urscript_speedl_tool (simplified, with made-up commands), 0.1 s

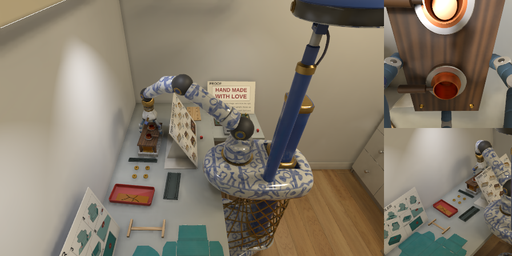R -243 901 1137, 1 100 6, -83 -3 55, 122, tips 0 -74 147, 59 33 148, -57 30 148. Base. Camera 993, 1 62 78, 100 -1 0

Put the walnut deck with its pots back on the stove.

speedl(in_tool([0.001, 0.009, 0.003, 0.00, 0.00, 0.00]), a=5)
rq_move(64)
set_thumb([0.000, 0.000, 0.000])
set_index([0.010, 0.010, 0.000])
set_middle([0.000, 0.000, 0.000])
set_base([0.000, 0.000, 0.00])
